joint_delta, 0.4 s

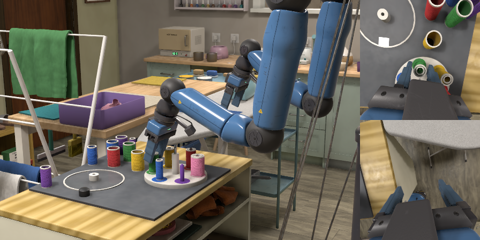R joints 17 2 123 6 -105 -14, 474 -312 143, 35 -1 -94, -1 -100 0, 94. L joints -10 3 108 -2 -91 5, 515 147 75, 34 -3 -94, -9 -100 0, 41. Torso joints 782. Base. Camera -383 1543 604, 48 -84 -24, -87 -50 -1

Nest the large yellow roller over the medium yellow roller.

R500501499500500500500 L496539530499431501510 B500500500
